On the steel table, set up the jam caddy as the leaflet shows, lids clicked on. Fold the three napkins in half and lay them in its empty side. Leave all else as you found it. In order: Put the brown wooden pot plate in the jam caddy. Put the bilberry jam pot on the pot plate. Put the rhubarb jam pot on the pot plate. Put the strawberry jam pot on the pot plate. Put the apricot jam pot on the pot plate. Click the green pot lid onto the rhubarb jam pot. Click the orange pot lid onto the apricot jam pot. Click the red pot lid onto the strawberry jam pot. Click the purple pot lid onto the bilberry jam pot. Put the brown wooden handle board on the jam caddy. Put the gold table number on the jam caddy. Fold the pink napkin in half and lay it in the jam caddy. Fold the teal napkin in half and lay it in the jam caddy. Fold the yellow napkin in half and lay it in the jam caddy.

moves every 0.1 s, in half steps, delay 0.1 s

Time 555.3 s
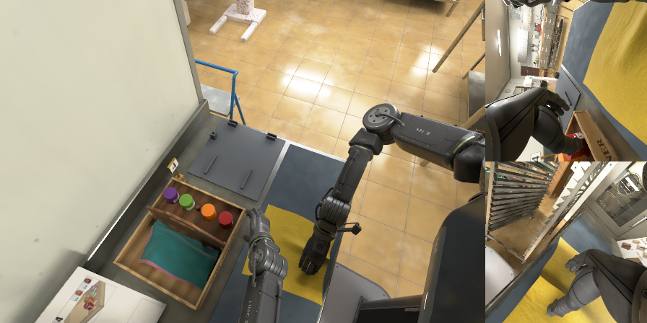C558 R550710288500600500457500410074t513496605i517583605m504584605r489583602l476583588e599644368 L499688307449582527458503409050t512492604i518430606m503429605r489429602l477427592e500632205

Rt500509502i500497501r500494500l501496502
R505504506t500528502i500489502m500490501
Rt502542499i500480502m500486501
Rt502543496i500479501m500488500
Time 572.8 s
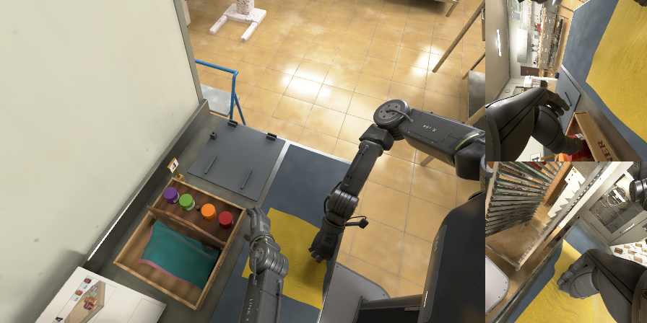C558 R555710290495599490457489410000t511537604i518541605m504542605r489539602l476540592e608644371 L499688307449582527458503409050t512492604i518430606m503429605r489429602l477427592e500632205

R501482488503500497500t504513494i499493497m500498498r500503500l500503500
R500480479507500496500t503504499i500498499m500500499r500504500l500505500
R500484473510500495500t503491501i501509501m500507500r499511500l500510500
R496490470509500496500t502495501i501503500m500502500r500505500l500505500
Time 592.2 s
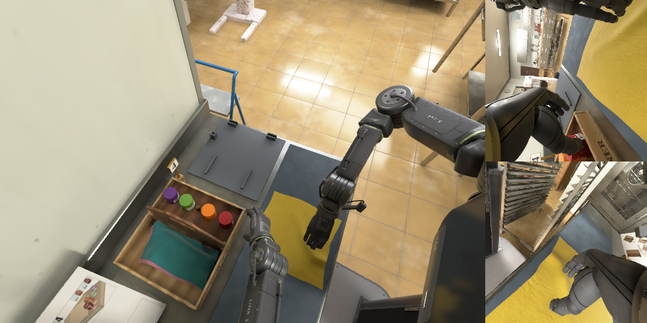C558 R554701302505599512458513410050t512508605i518570606m503571605r489571602l477573592e603636374 L499688307449582527458503409050t512492604i518430606m503429605r489429602l477427592e500632205

R508508459505500497500t500493500i500507500m500507500r500507500l501504499
R507508460505500497500t500497500i500502500m500503500r500502500l500503499
R505508460504500499500t500492500i500507500m500508500r500507500l499507497
R507508460504500499500t500497500i500503500m500503500r500503500l499504499
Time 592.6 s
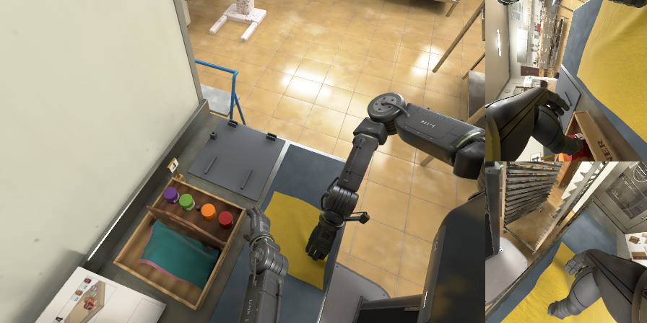C558 R555703295507599515458516411061t512502605i518576606m503576605r489577602l477577591e598639370 L499688307449582527458503409050t512492604i518430606m503429605r489429602l477427592e500632205

R506510464504500499500t501493500i500508500m500507500r500508500l500506497
R506512473t501490499i500510499m500510500r501508500l500507496e476510483
R503516482502500499500r500508500e483508487
R502516492r500506500
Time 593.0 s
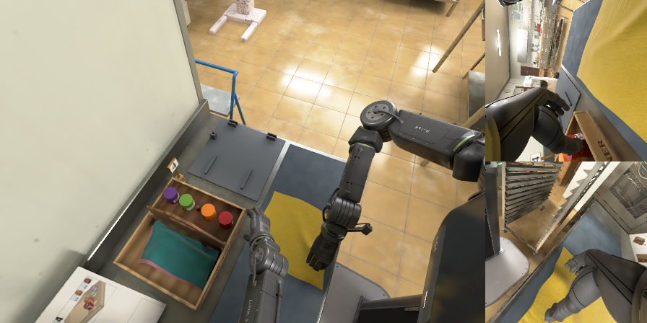C558 R555705290508598517458518411081t513492604i518587605m503586606r489586603l477585587e594642367 L499688307449582527458503409050t512492604i518430606m503429605r489429602l477427592e500632205

R503512497
Rl500501500
hold
hold
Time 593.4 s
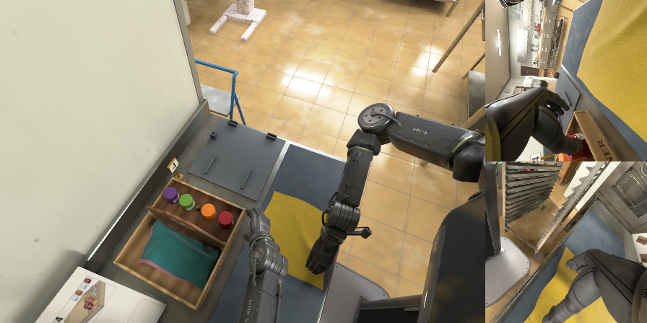C558 R555706289508598517458519411081t513489603i518587605m503589606r489590603l476588585e594643367 L499688307449582527458503409050t512492604i518430606m503429605r489429602l477427592e500632205

hold
R502504499
R502508499
hold
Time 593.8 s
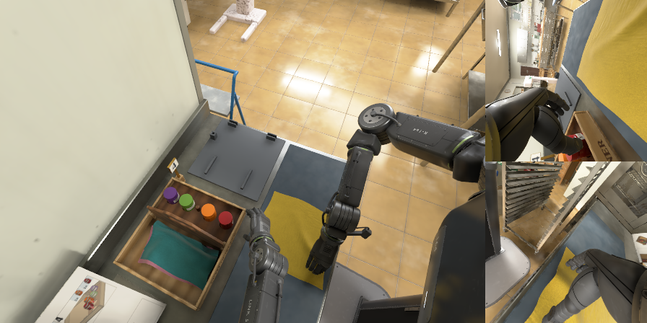C558 R556707289508598517458519411081t513489603i518587605m503589606r489590603l476588586e594643367 L499688307449582527458503409050t512492604i518430606m503429605r489429602l477427592e500632205

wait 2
Rm501501500
hold
R499500496
R498500493
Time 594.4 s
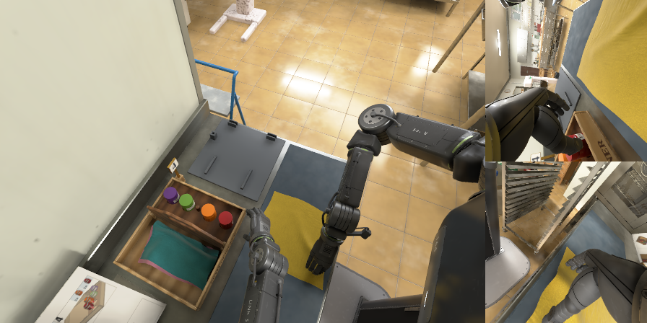C558 R555707289508598517458519411081t513489603i518587605m503589605r489590603l476588586e594643367 L499688307449582527458503409050t512492604i518430606m503429605r489429602l477427592e500632205

R496500491
R497500489
R497500489m501503499
R497500489
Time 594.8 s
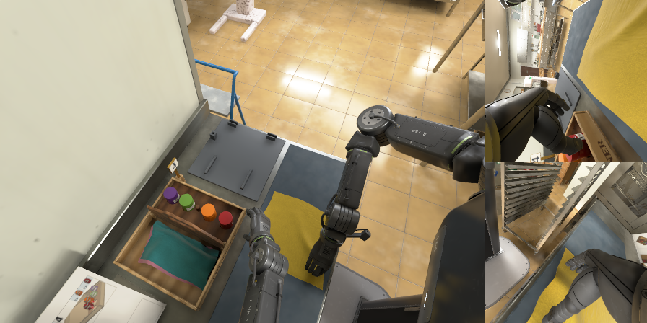C558 R555707287508598517458519411081t513489603i518587605m504588606r489590603l476588586e593644365 L499688307449582527458503409050t512492604i518430606m503429605r489429602l477427592e500632205

R497500489m500504499
R499500489
R499500489
R499500489
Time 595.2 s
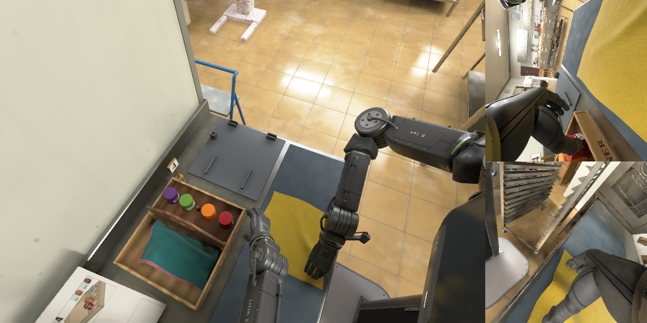C558 R554707286508598517458519411081t513489603i518588605m504590605r489590603l476588586e591645364 L499688307449582527458503409050t512492604i518430606m503429605r489429602l477427592e500632205

R497500489
R497500489
R497500489
R497500489
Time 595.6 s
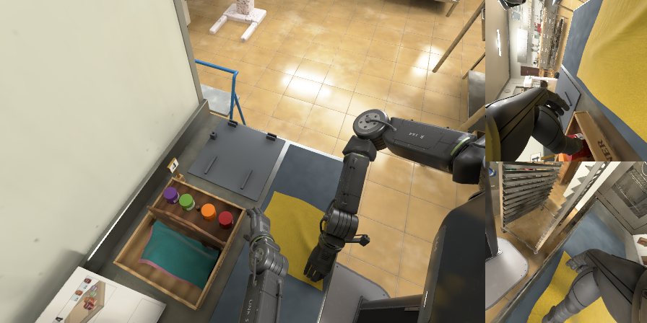C558 R553707284508598517458519411081t513489603i518588605m504590605r489590603l476588586e590645363 L499688307449582527458503409050t512492604i518430606m503429605r489429602l477427592e500632205

R497500489
R498500491
R500500494m499503500
hold
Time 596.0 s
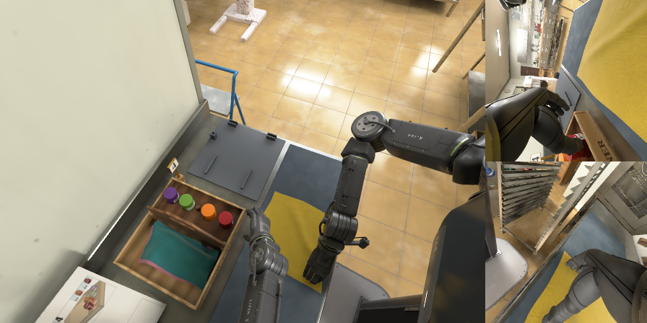C558 R553707283508598517458519411081t513489603i518588605m504589605r489590603l476588586e589646362 L499688307449582527458503409050t512492604i518430606m503429605r489429602l477427592e500632205

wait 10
Rm500504500
hold
hold
hold
Rm500504499
hold
hold
hold
hold
Rm500504499
hold
hold
R502496501
R501492502
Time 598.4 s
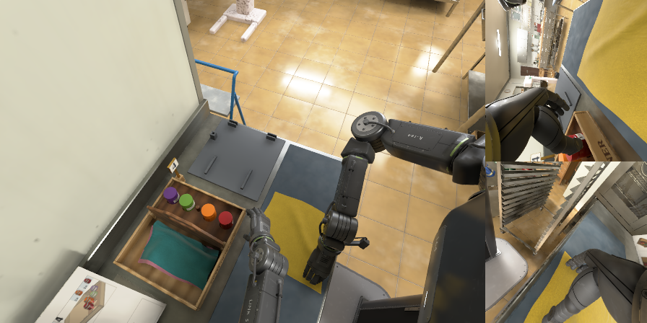C558 R553707283508598517458519411081t513489603i518588605m503591605r489590603l476588586e589646362 L499688307449582527458503409050t512492604i518430606m503429605r489429602l477427592e500632205

R502490509497500503500
R504490516493500504500m500498500
R505494524488500507500m500497500
R506498529486500506500
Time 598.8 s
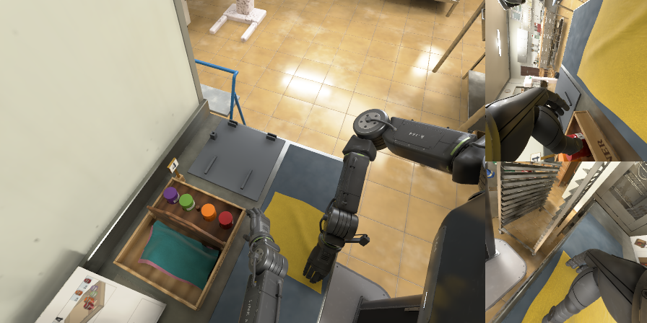C558 R553706285506599514458515411081t513489603i518588605m503591605r489590603l476588586e592644365 L499688307449582527458503409050t512492604i518430606m503429605r489429602l477427592e500632205

R508504531483500508500
R508506531483500508500
R507508527485500508500
R507510521488500505500
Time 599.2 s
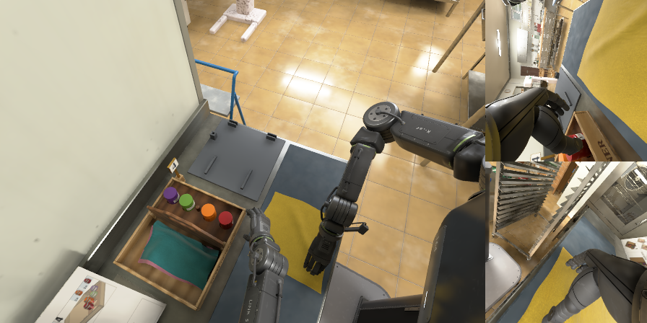C558 R553707290502600504457504410081t513489603i518588605m503590605r489590603l476588586e600643370 L499688307449582527458503409050t512492604i518430606m503429605r489429602l477427592e500632205

R504510514493500504500
R504508509495500503500
hold
hold
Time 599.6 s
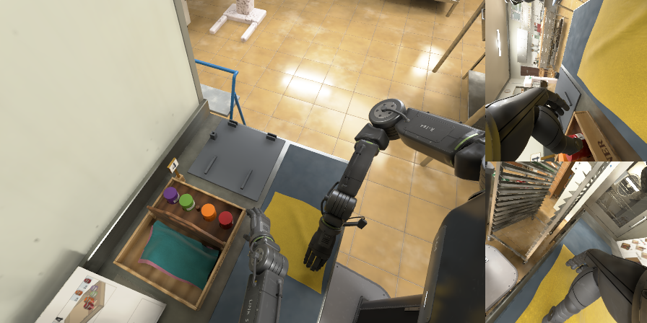C558 R554708292500600500457500410081t513489603i518588605m503590605r489590603l476588586e604643371 L499688307449582527458503409050t512492604i518430606m503429605r489429602l477427592e500632205

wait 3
R502502499
R502504499
R502508499
R502508499
